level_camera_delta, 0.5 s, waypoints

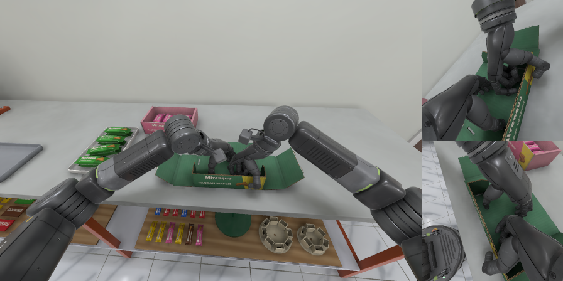R 91 427 277, 0 85 -52, -57 43 70, 30, tips 17 16 107, 16 78 107, 6 44 74, -10 40 66, -21 39 59. L 30 424 344, 10 99 -6, -70 2 -72, 75, tips 15 -2 124, 21 -92 125, 4 -94 125, -12 -93 122, -28 -94 107. Base. Head 4 28. Camera 1222, -1 66 75, 100 2 0

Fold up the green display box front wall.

R502509502498499501499t494500499i500500501m500500500r500500500l500500500 L486475505497494501521t500522495i500479495m500479497r500481496l499483490 B500500500
